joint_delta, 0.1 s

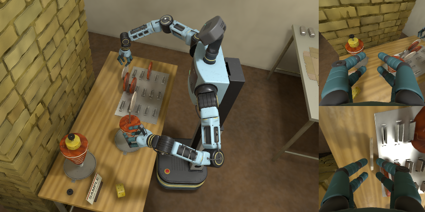R joints 85 53 -111 66 98 -65 -149, 535 -410 163, 1 1 -100, -94 34 0, 18, tips 18 -17 131, 19 17 131, -19 17 131, -19 -17 131. L joints -19 51 49 120 97 -73 60, 452 386 441, 72 -49 -48, -56 -83 0, 26, tips 19 21 131, 19 -21 131, -19 -21 131, -19 21 131. Torso joints 852. Base. Camera 421 1056 1531, -8 -61 -78, -99 0 10

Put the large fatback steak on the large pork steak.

R494494501487502499484501t500500500i500500500m500501500r500499500 L500500501500500499500499t500500500i500500499m500500500r500500500 B500500500
